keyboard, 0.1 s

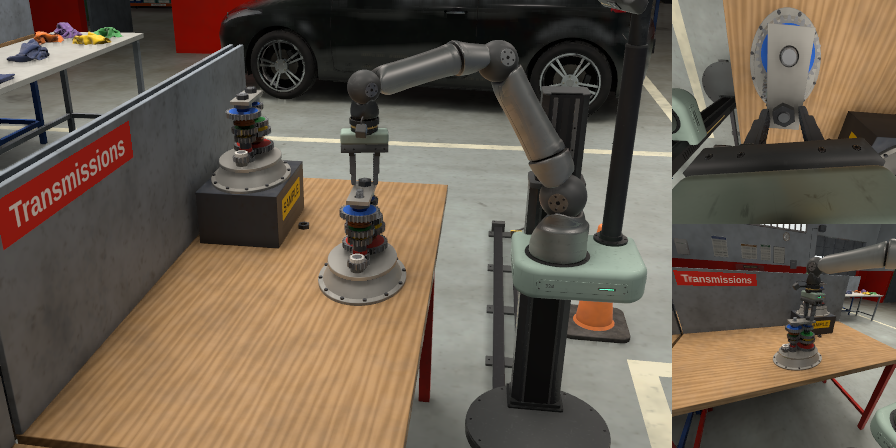R 58 619 1726, 0 100 0, -100 0 3, 41. Camera 863, -1 39 92, 100 2 0

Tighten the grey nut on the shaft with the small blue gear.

> q12
